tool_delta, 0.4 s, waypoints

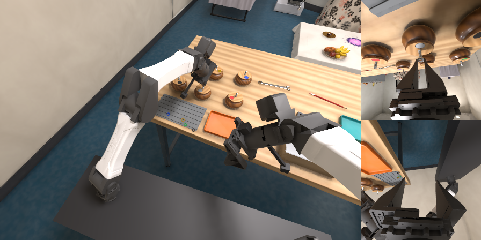R 168 514 212, -61 77 18, -49 -19 -85, 75. L 111 561 596, 39 76 53, -79 -2 61, 16. Camera 1495, 0 83 56, 100 0 0

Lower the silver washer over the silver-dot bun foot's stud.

R500500500 L502500507500500500499
